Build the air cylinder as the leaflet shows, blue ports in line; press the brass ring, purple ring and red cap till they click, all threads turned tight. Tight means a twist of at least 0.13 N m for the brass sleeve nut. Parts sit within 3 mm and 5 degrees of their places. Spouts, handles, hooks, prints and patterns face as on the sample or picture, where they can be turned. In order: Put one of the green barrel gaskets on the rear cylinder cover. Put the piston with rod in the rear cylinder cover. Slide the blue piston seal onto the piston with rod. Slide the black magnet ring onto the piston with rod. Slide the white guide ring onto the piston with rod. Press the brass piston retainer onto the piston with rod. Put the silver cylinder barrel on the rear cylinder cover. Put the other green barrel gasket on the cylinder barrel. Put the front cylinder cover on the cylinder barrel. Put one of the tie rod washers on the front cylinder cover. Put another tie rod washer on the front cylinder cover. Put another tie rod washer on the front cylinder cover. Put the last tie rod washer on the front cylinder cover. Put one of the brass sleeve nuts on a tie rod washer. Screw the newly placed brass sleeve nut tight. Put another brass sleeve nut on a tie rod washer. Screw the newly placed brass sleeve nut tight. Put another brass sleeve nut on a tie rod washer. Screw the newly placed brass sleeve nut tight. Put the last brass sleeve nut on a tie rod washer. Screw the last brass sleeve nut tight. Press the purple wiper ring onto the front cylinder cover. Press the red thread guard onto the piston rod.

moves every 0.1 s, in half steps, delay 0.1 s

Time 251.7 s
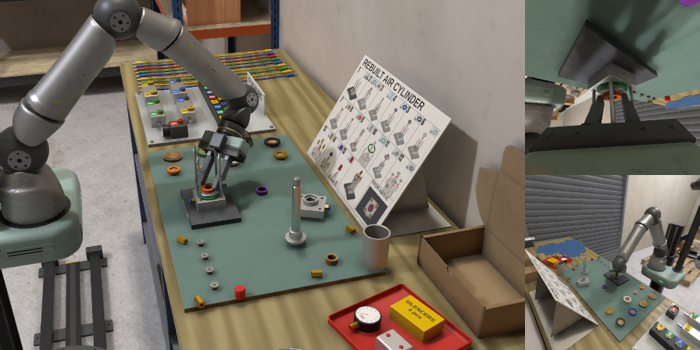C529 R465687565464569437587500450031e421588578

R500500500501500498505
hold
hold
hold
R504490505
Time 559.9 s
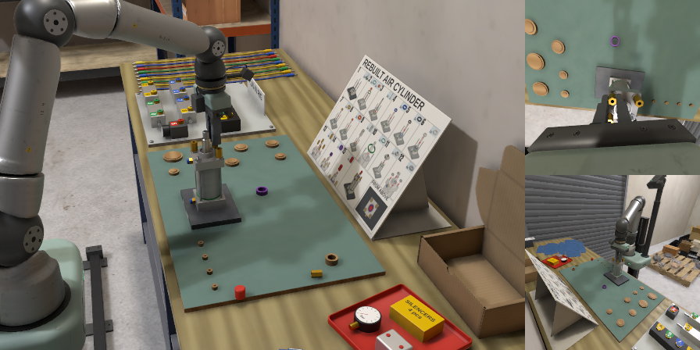C529 R470661573501600501537500407013e403575517

R501500498500602500500
R501500498500602500500e484506518
R501500498500602500500
R501500498500602500500
R501500498500602500500
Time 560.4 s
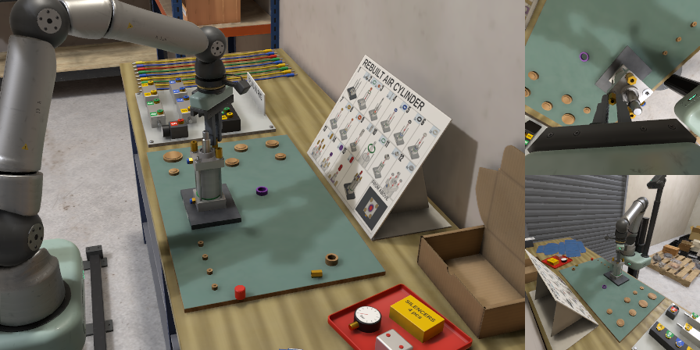C529 R470661573501600500444500417013e400576522

R501500498500602500500
R501500498500602500500e482510524
R501500498500602500500
R501500498500602500500
R501500498500602500500
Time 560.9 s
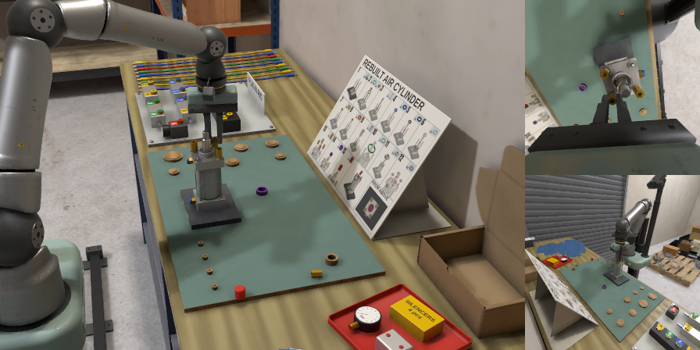C529 R470661573500600500400500501013e396579527

R501498498498586499500
R501498498498546499500
hold
hold
R501498498500500500510
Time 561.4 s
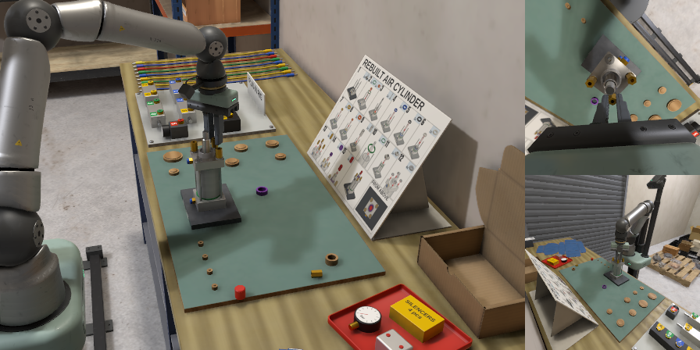C529 R470661573500600500413500548013e393581531

R501498498500500500507
R500500500498496499500
R499502502498462499500
R500502500500420500500e511492486
R501500498500400500500
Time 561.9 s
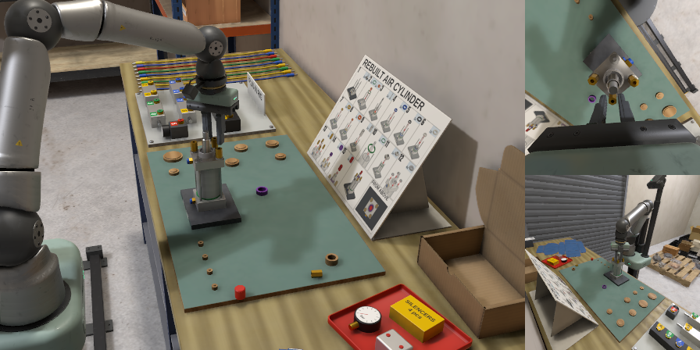C529 R470661573501600500405501530020e393580530

R500498500500396500500
R500498500500396500500
R500500500500394500500
R497500500500396500500
R500498500500396500500
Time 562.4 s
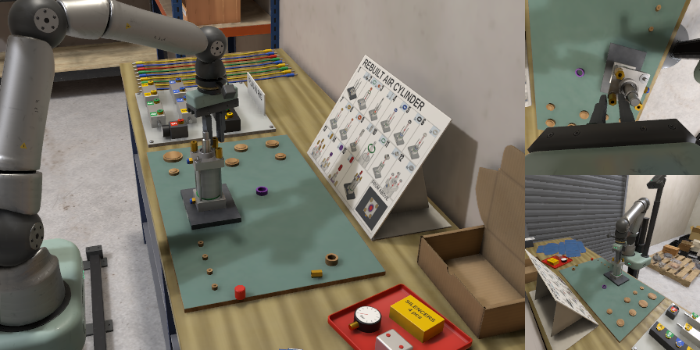C529 R470661573501600500424501436020e398577524

R500500500500396500500
R502500501500394500500
R500500500499394502500e510498490
R500500500499396502500
R499500502500396500500
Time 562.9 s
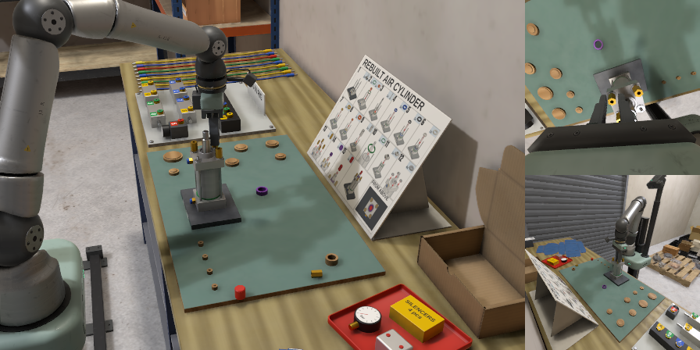C529 R470661573500600500513500401020e402575519

R501500498500396500500
R498500499500396500500
R500500500500394500500
R500498500500394500500
R500500500500396500500
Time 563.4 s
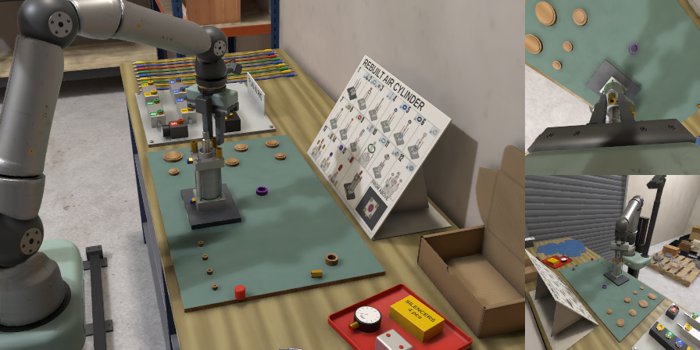C529 R470661573500600500591500458020e406575515

R500500500500396500500e506500495
R500500500500396500500
R499500502500394500500
R500500500500394500500
R500500500500396500500
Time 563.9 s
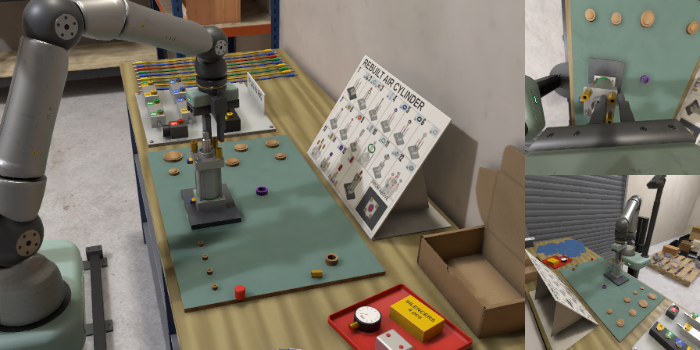C529 R470661573500600500584500555020e409574513

R500500500500396500500
R501498498500396500500
R500500500500398500500
R500500500500430500500
R500500500500472500500
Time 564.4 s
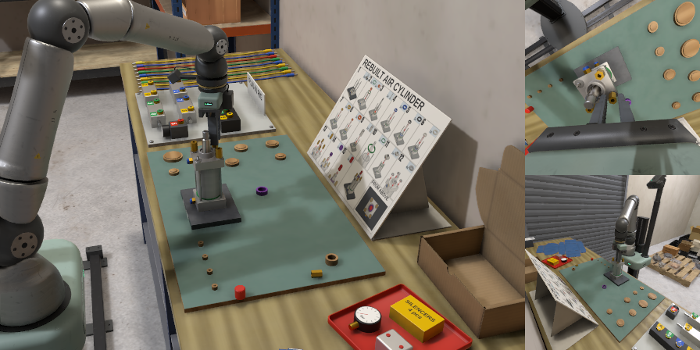C529 R470661573500600500504500600020e412574510

R500500500
hold
R500500500500502500496
hold
R500500500500500500496
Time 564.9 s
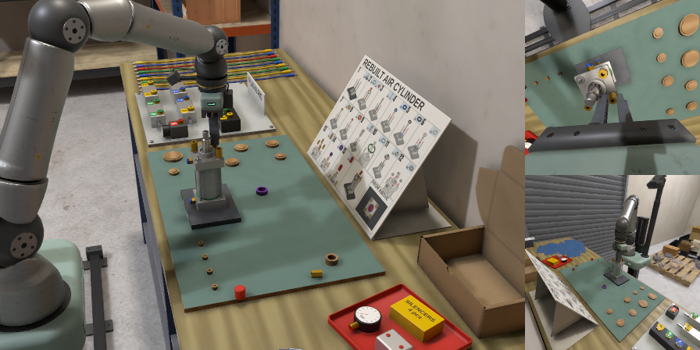C529 R470661573500600500498500600016e412574509

hold
R498500499500500500497
hold
R498500499500504500497
R498500499500536500497e491500508
R498500499500578500497
R498500499500600500497
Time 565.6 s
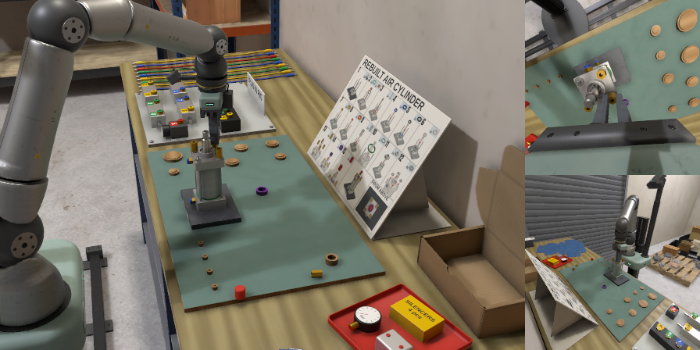C529 R470661573500600500509500600013e411574510

R498500499500606500497
R500500500500606500497
R500500500500606500497
R500500500500606500497
R500500500500606500497e486502515
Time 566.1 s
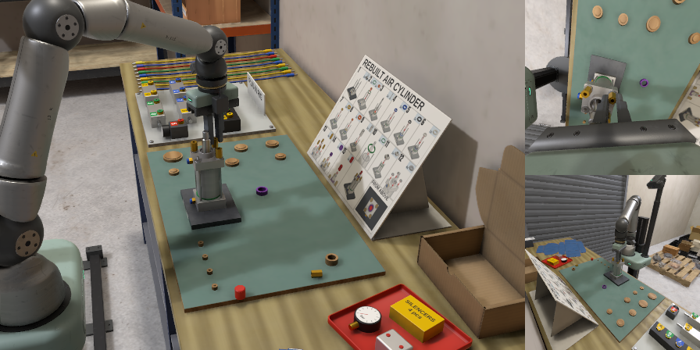C529 R470661573500600500588500547013e409574512

R500500500500604500497
R502500501500604500497
R502500501500582500497
R502500501500552500506
R502500501500538500500
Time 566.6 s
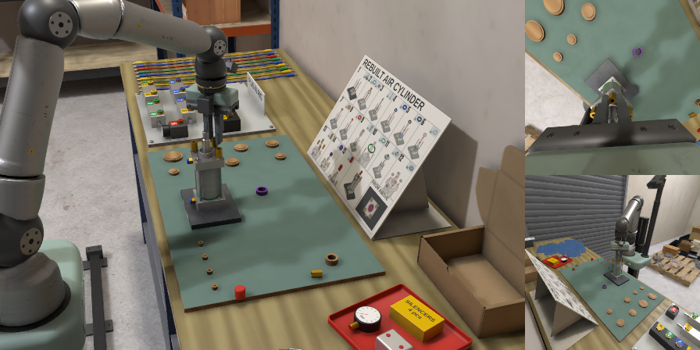C529 R470661573500600500590500457013e406575515

R502500501500536500500
R503500500500534500500
R503500500501536498500
R503500500501558498500
R503500500500586500500
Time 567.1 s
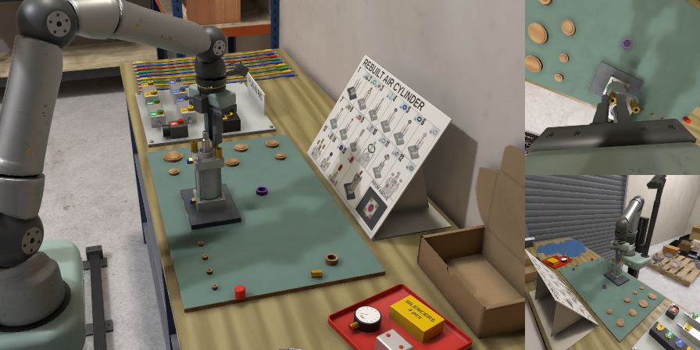C529 R470661573500600500569500428013e405575516

R503500500500602500500e484504518
R503500500500606500500
R503500500500604500500
R503500500500604500500
R504500498498606499500
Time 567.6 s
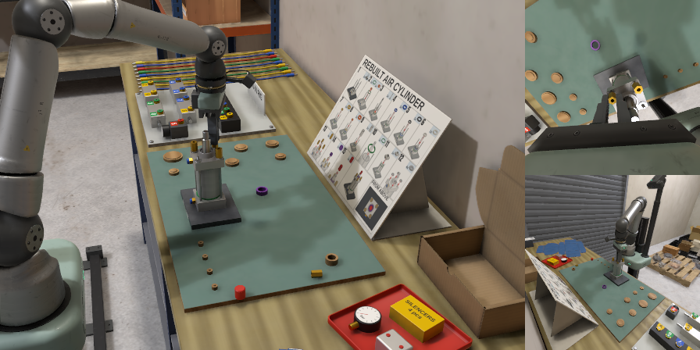C529 R470661573500600500484500401013e401576520

R504500498498606499500
R502500497498606499500e481508521
R502500497498606499500
R502500497498606499500
R502500497498604499500
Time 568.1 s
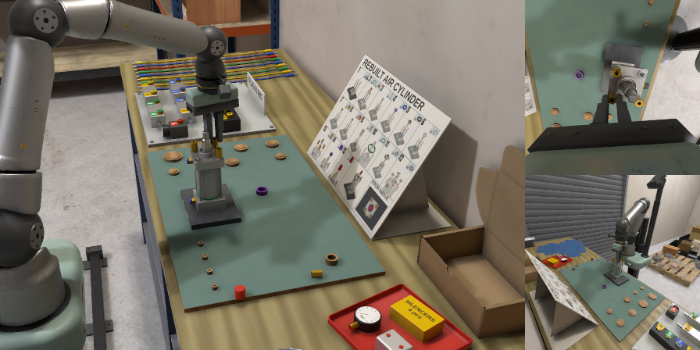C529 R470661573500600500408500461013e397578525

R502500497498604499500e479512527
R501498496500602500500
R501498496500570500500
R500498497498528499500
hold
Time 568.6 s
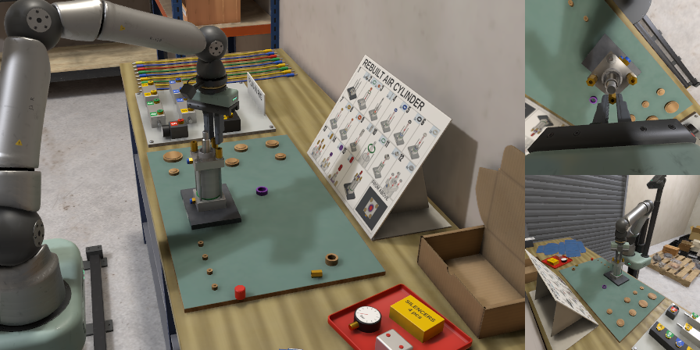C529 R470661573500600500412500547013e393580531

hold
R500498497499498502510
R500498497499498502507
hold
hold
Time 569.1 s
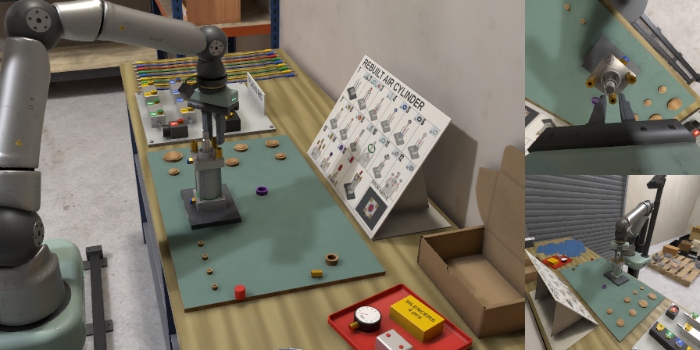C529 R470661573500600500413500550020e393580531

R500502500500496500500
R500502500500464500500
R501500498500422500500
R501500498500400500500
R500500500500396500500
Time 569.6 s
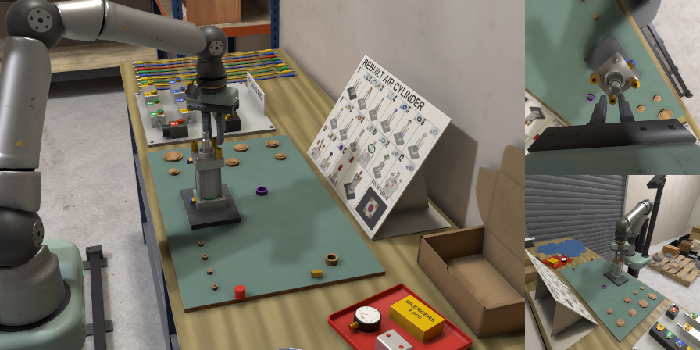C529 R470661573500600499402500522020e395579529

R500500500500396500500e513492480
R500498500500396500500
R499500502500394500500
R500500500502394501500
R501500498500396500500
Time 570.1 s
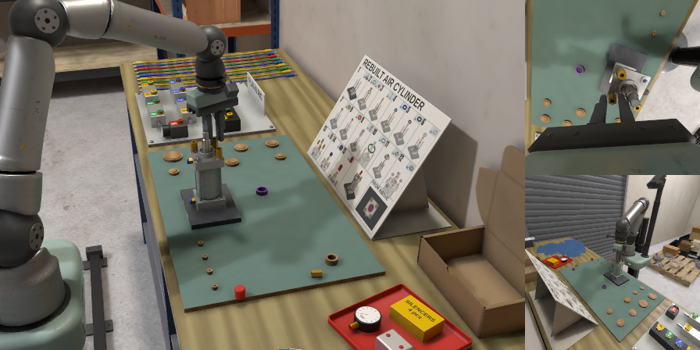C529 R470661573501600500429500429020e399577523

R500500500500396500500
R500500500500396500500
R500500500500396500500e510496490
R500500500500394500500
R500500500500394500500
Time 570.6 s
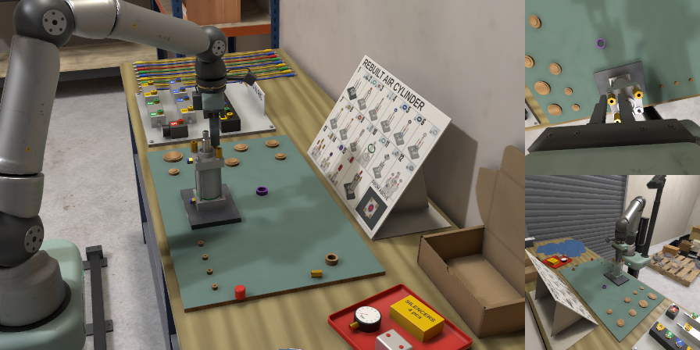C529 R470661573501600500522500402020e403575518

R501500498500396500500
R500498500500396500500
R499500502500396500500
R500500500500394500500
R500500500500394500500e506500495
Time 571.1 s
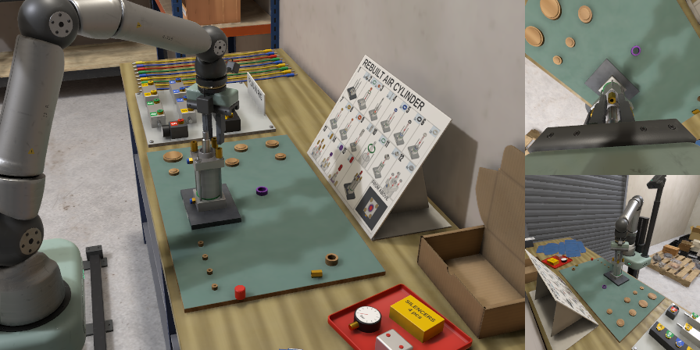C529 R470661573500600501594500466020e406574514

R500500500500396500500
R500500500500396500500
R501500498500396500500
R500500500500396500500
R500500500500396500500
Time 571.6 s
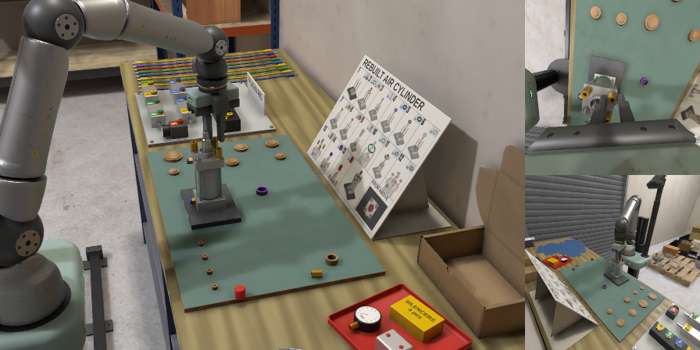C529 R470661572499600500579500561020e409574512

R500500500500394500500
R498500499500398500500
R500500500500432500500
R500500500500474500500
hold
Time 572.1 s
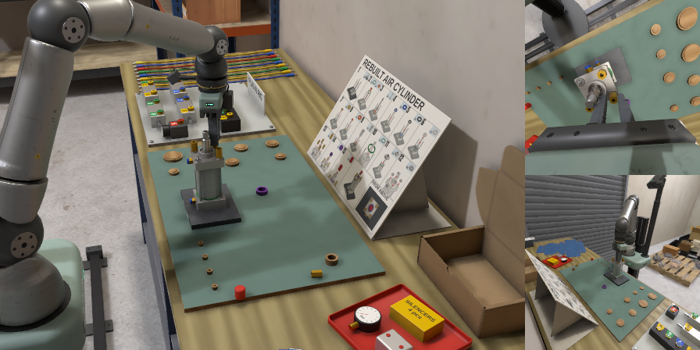C529 R470661572500600500502500600020e412574509

hold
R500500500500500500496
hold
R500500500500500500496
hold
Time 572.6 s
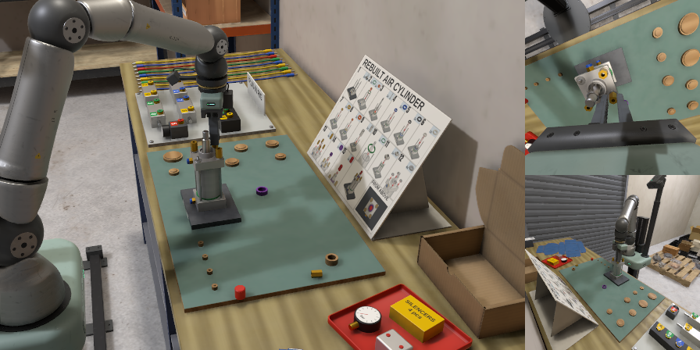C529 R470661573500600500499500600016e412574509

R501500496500500500497
hold
R501500496500504500497
R501500496500538500497
R501500496499580502497e489500511
R501500496499600502497
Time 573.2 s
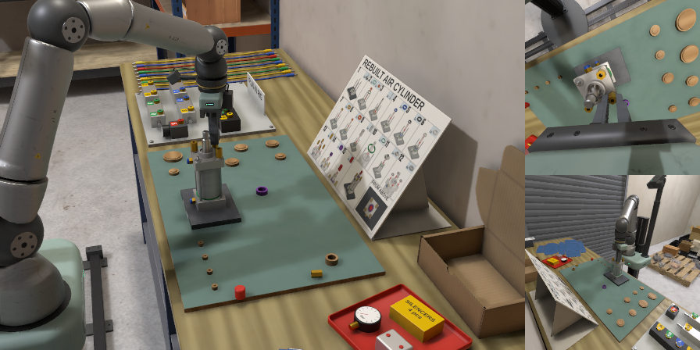C529 R470661573500600500511500599013e412574509

R501500496498606499497
R501500496498606499497
R500500497499606502497
R501500498499606502497
R501500498497608500506
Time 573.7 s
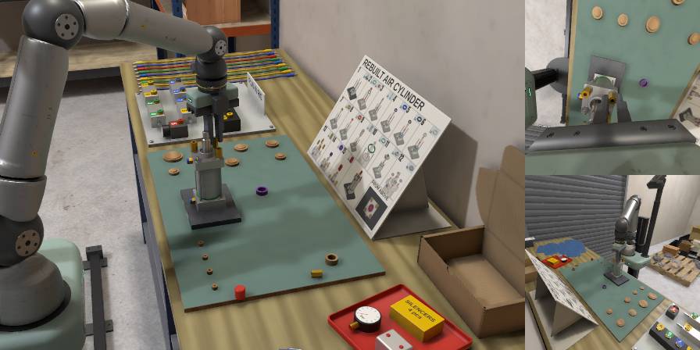C529 R470661573499600501588500547013e409574512

R502500497498608499500
R502500497500606500500e485502513
R502500497500606500500
R502500497500606500500
R502500497500606500500
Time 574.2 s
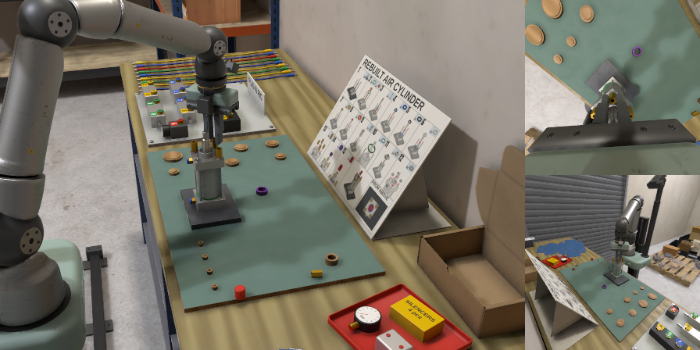C529 R470661573500600501586500450013e405574515

R502500497499604502500
R502500497499604502500
R502500497498606499500e484504518
R502500497498606499500
R502500497500606500500
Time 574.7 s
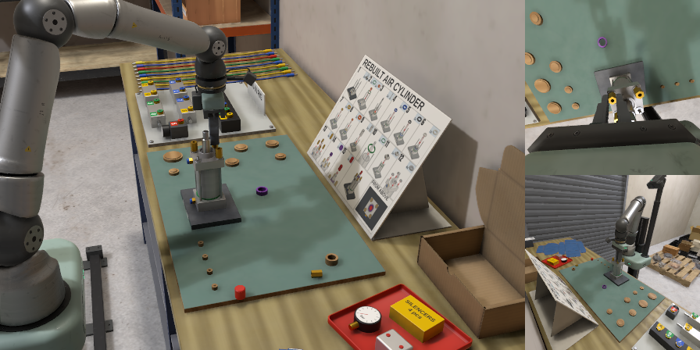C529 R470661573500600501504501400013e402575519

R502498497500606500500
R504498495498604499500
R504498495498604499500e482510524
R504498495500606500500
R504498495498606499500
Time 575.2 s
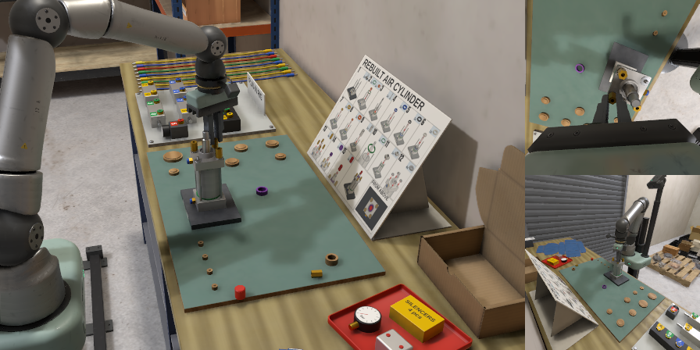C529 R470661573500600500418500443013e398577524

R502498494498606499500
R502498494498606499500
R502498494498602499500
R501498496498568499500
R501498496498528499500
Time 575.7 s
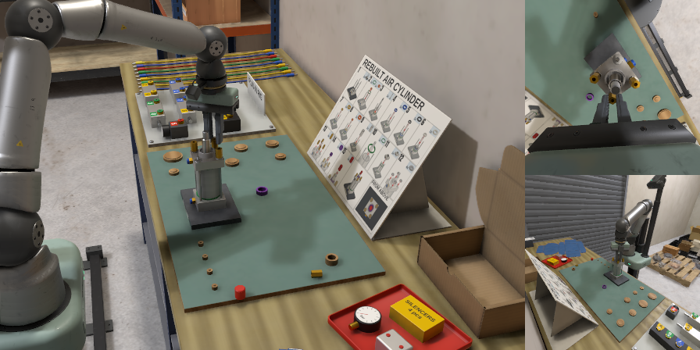C529 R470661573500600500408500538013e394580529

hold
hold
R500500500500500500500
hold
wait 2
R500500500500500500510
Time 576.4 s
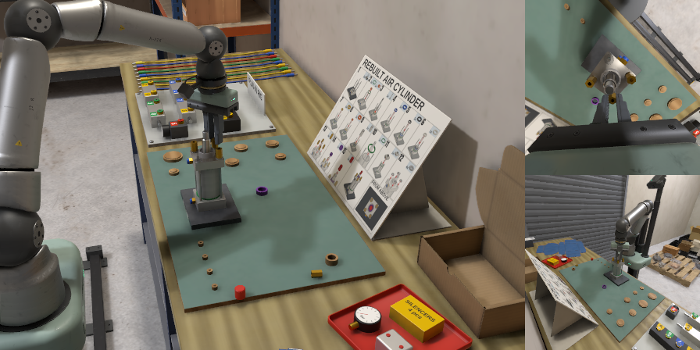C529 R470661573500600500413500550013e393580530

R500500500500500500507
hold
hold
hold
R500500497500470500500
R501498496499426502500
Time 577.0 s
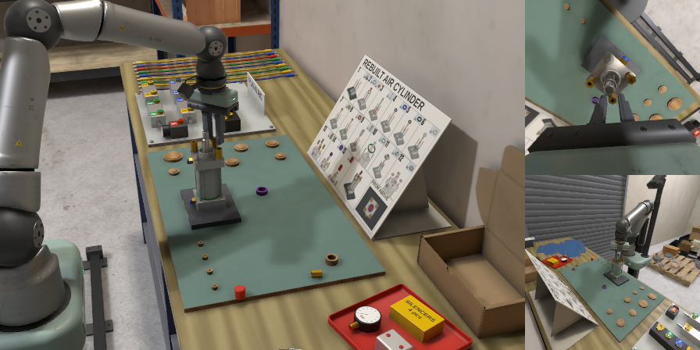C529 R470661573500600500413500550020e393580530

R502498497500402500500
R500500500500396500500
R500500500500396500500
R502500501500396500500
R500498500500396500500
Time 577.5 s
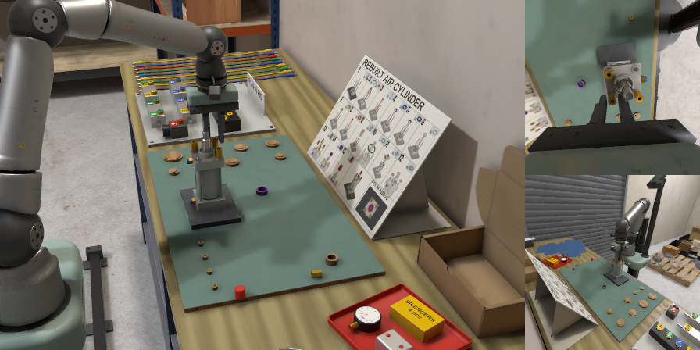C529 R470661573500600500406500466020e398577524

R500498500500396500500
R500500500500394500500e510496487
R500500500500394500500
R499500502500396500500
R500500500500396500500
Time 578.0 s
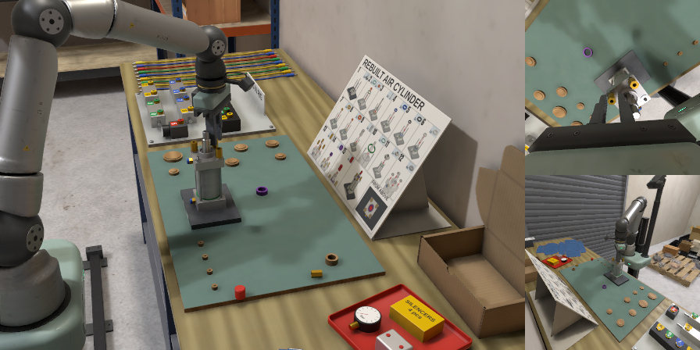C529 R470661573501600500478500402020e402576519

R500500500500394500500
R500500500500396500500
R500500500500396500500
R500500500500394500500
R500500500500396500500
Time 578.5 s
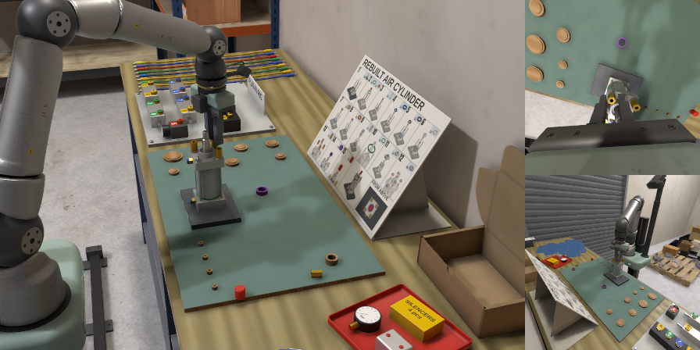C529 R470661573500600501571500429020e405574515

R500500500500396500500e508500496
R500500500500394500500
R500500500500394500500
R501500498500396500500
R500500500500396500500
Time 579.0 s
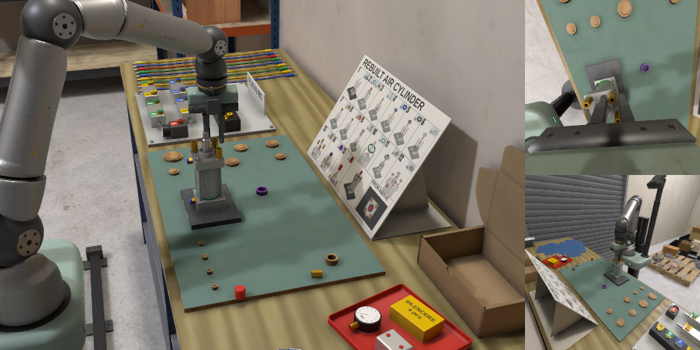C529 R470661573500600501598500522020e408574513

R500500500500394500500
R500500500500394500500
R498500499500396500500
R498500499500396500500
R500500500500424500500e501500498
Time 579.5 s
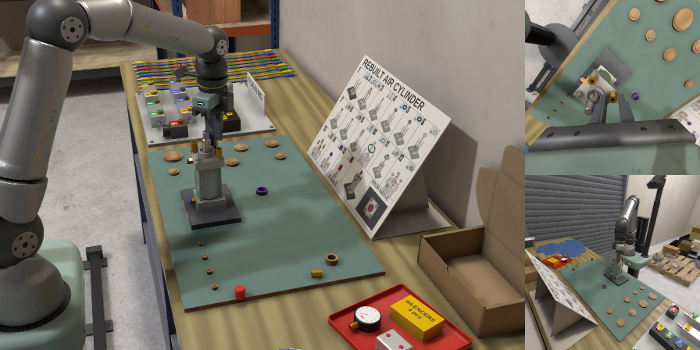C529 R470661573499600500533500594020e412574510

R500500500500468500500
R499500502500492500500
hold
hold
hold
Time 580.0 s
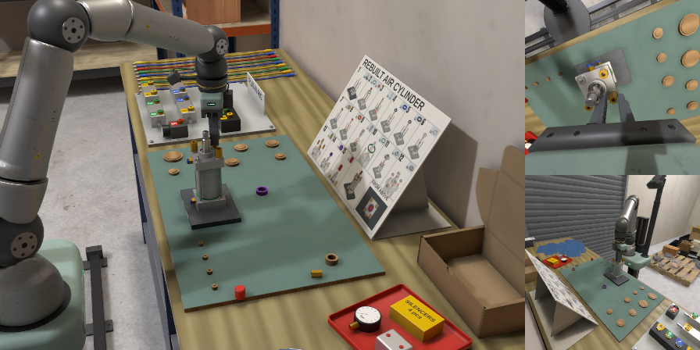C529 R470661573499600500499500600020e412574510

R500500500500502500496
hold
hold
hold
hold
R501500498500500500496
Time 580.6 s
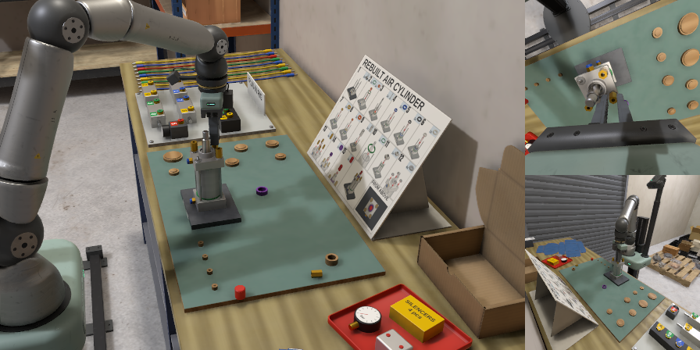C529 R470661573499600500500500600016e412574510

hold
R501500496500500500497
hold
R500500497498500499497
R500500497498506499497
R501500496500544500497
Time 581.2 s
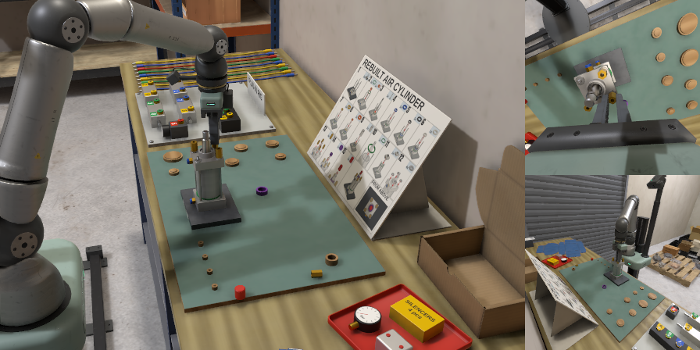C529 R470661573500600500499500600013e412574510

R501500496499586502497
R500500497499604502497
R500500497500606500497
R500500497498606499497
R501500498497606500497
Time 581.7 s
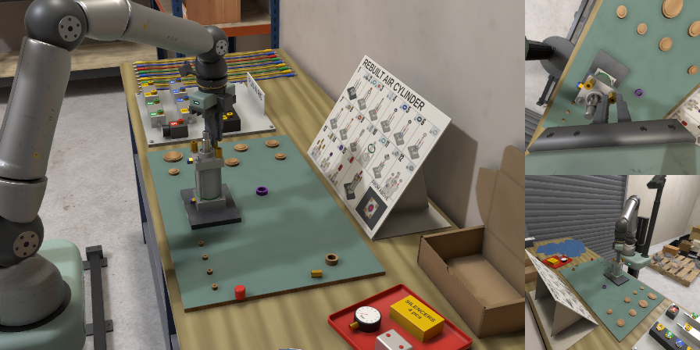C529 R470661573499600501566500575013e410574511

R501500498499608502497
R501500498500606500506
R501500498500604500500e485500513
R501500498500600500500
R501500498500576500500
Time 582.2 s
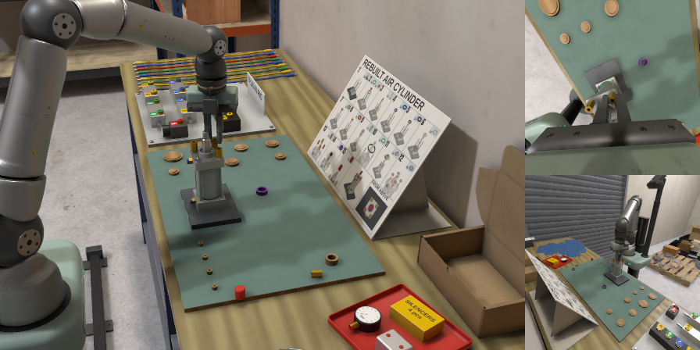C529 R470661573500600501599501484013e407574514

R501500498500550500500
R502500497500538500500
R502500497500534500500
R502500497497534500500
R502500497497534500500
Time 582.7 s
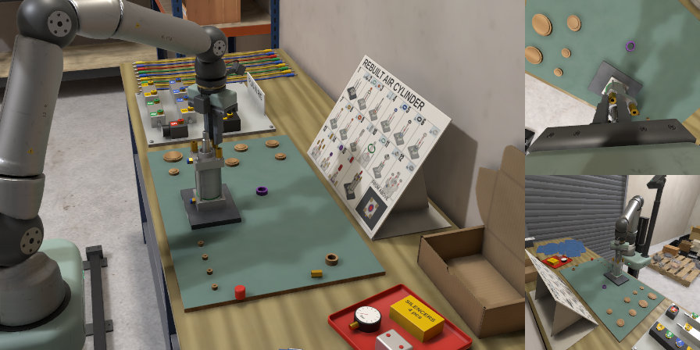C529 R470661573500600501577501436013e405574515

R502500497500534500500
R502500497500534500500
R502500497500534500500
R502500497500534500500
R502500497498534499500
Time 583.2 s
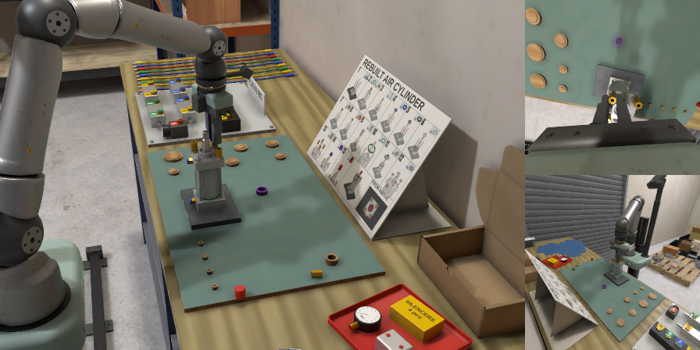C529 R470661573500600501552501415013e405575516

R502500497498540499500
R502500497500564500500
R502500497500590500500e485504516
R502500497500602500500
R502500497498600499500
